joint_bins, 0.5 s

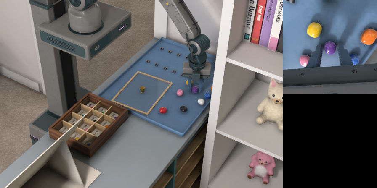R joints 0 53 -5 82 6 45 57, 659 -34 19, 1 0 -100, 90 43 1, 34. Torso joints 494. Base. Camera 1302 -1418 1291, -42 63 -65, 84 55 0

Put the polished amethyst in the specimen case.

128 125 128 128 128 131 128 47 128 128 128 128
